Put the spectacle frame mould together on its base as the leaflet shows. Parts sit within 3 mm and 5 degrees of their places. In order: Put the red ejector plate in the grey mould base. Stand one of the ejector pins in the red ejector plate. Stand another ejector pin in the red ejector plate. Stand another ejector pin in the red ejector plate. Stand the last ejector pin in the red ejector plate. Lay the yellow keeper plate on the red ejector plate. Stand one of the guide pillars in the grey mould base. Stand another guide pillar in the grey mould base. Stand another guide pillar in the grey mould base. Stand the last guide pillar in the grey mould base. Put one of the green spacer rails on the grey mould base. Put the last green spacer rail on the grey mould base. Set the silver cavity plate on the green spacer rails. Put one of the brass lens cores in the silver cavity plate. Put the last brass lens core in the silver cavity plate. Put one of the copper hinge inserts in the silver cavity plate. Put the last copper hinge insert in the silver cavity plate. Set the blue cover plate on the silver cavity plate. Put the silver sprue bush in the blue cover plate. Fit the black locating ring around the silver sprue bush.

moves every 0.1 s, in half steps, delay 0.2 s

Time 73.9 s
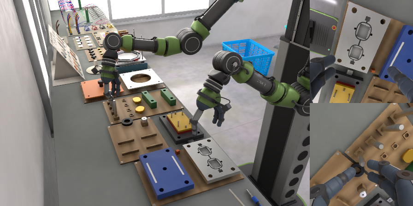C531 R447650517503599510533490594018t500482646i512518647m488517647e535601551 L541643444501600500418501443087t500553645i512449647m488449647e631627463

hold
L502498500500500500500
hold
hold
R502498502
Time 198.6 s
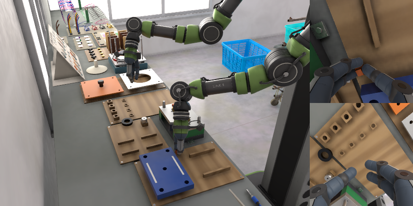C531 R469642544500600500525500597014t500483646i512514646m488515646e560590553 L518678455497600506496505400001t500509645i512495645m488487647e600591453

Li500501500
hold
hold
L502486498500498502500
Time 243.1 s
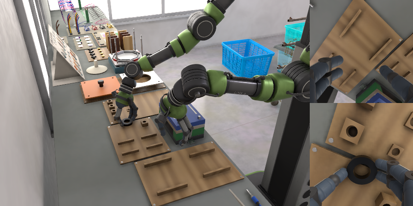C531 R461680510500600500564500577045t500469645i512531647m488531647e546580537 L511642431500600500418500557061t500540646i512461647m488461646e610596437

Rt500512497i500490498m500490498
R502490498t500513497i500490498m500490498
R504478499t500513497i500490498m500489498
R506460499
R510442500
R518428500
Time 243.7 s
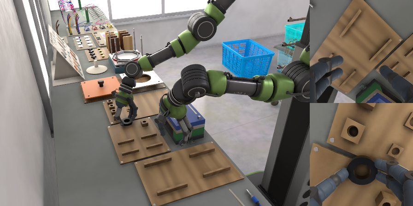C531 R461678509500600500564500577042t500470645i512530646m488530646e547580537 L511642431500600500418500557061t500540646i512461647m488461646e610596437

R527422497
R538424495
R546430493
R557440491
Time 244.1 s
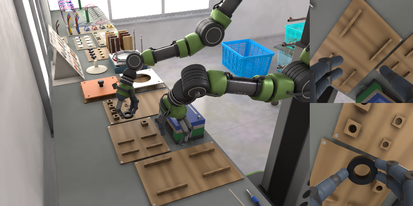C531 R464668509500600500564500577042t500471645i512530646m488530646e556587538 L511642431500600500418500557061t500540646i512461647m488461646e610596437

R567448489
R576456489500500500500
R582464488
R593470486
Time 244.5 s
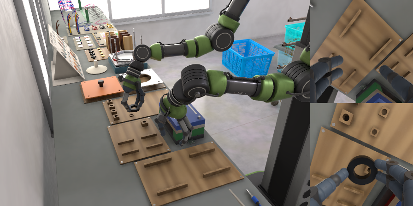C531 R472659508500600500564500577042t500471645i512530646m488530646e567593539 L511642431500600500418500557061t500540646i512461647m488461646e610596437

R608474483
R622476480
R633478478
R637478479
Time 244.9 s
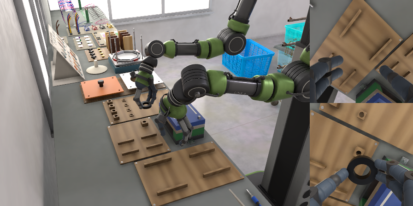C531 R484654506499600500564500577042t500471645i512530646m488530646e580599541 L511642431500600500418500557061t500540646i512461647m488461646e610596437

R637478479
R628480481
R616486483
R591496486
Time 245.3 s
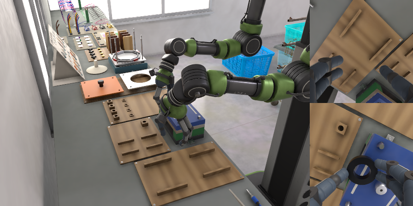C531 R508651502499600500564500577042t500471645i512530646m488530646e599603545 L511642431500600500418500557061t500540646i512461647m488461646e610596437

R563510490
R536514495
hold
hold
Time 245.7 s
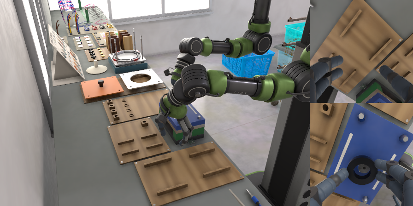C531 R522650500500600500564500577042t500471645i512530646m488530647e611603549 L511642431500600500418500557061t500540646i512461647m488461646e610596437

hold
hold
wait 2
R502502500
R502506500
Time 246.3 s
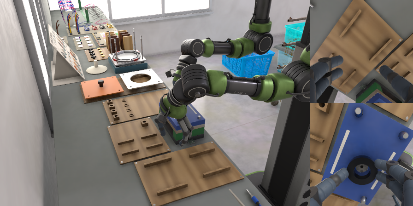C531 R523652500500600500564500577042t500471645i512530646m488530647e612603550 L511642431500600500418500557061t500540646i512461647m488461646e610596437

R500510500
R500510500
R502512500
R502512500
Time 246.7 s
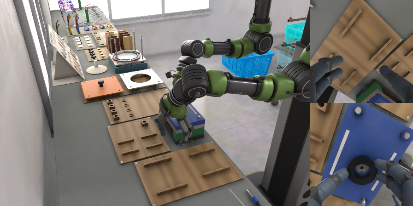C531 R523653500500600500564500577042t500471645i512530646m488530647e612603550 L511642431500600500418500557061t500540646i512461647m488461646e610596437

R502512500
R502512500
R502510500
R502512500
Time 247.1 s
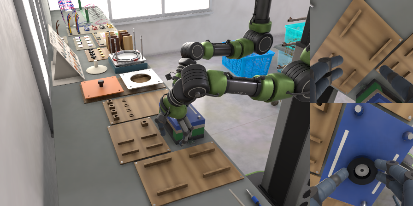C531 R523655500500600500564500577042t500471645i512530646m488530647e612603550 L511642431500600500418500557061t500540646i512461647m488461646e610596437

R502510500
hold
hold
hold
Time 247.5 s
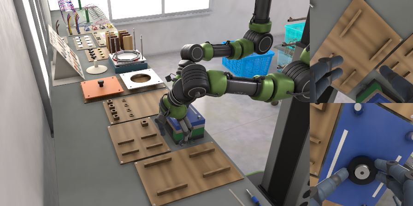C531 R523657500500600500564500577042t500471645i512530646m488530647e612603550 L511642431500600500418500557061t500540646i512461647m488461646e610596437

hold
hold
R502500500
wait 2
R502502500t500506499i500495499m500494499
Rt500501500i500499500m500500501
Rt500499500i500502500m500502500
R502500500t500498500i500503500m500503500
R504492503t500497500i500504500m500504500
R502480502t500492500i500508500m500509500
R498462508t500489500i500510500m500512500
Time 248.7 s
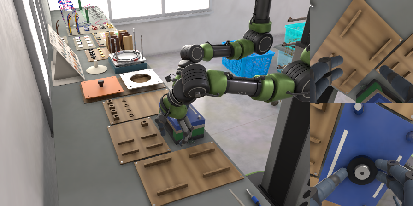C531 R523657500500600500564500577045t500469645i512531646m488530646e612603550 L511642431500600500418500557061t500540646i512461647m488461646e610596437

R491448516m500508500
R479436534
R465430552
R457430563
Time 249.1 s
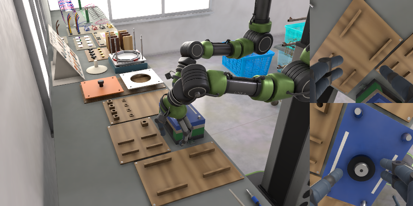C531 R522653501500600500564500577065t500458645i512540646m488541647e612603550 L511642431500600500418500557061t500540646i512461647m488461646e610596437

R456436565
R462448556
R473460541
R485476525
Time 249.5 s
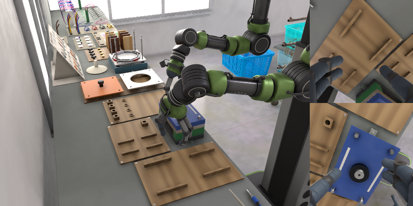C531 R516642509500600500564500577068t500457645i512542646m488542647e609603548 L511642431500600500418500557061t500540646i512461647m488461646e610596437

hold
R499494504
hold
hold
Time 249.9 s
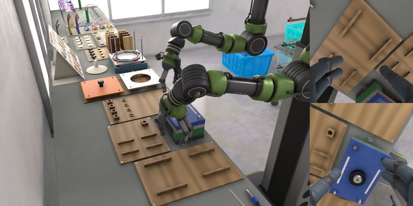C531 R512638515500600500564500577068t500457645i512542646m488542647e606603547 L511642431500600500418500557061t500540646i512461647m488461646e610596437

hold
hold
hold
hold
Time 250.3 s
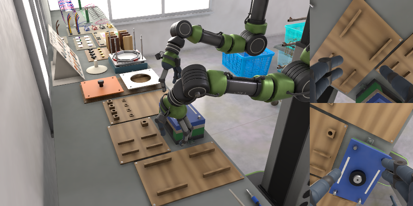C531 R512637515500600500564500577068t500457645i512542646m488542647e605603547 L511642431500600500418500557061t500540646i512461647m488461646e610596437

hold
hold
hold
hold
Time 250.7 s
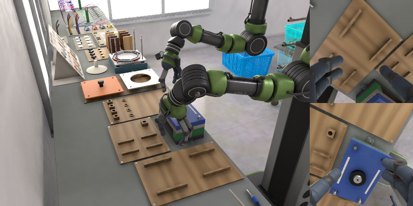C531 R512637515500600500564500577068t500457645i512542646m488542647e605603547 L511642431500600500418500557061t500540646i512461647m488461646e610596437

done
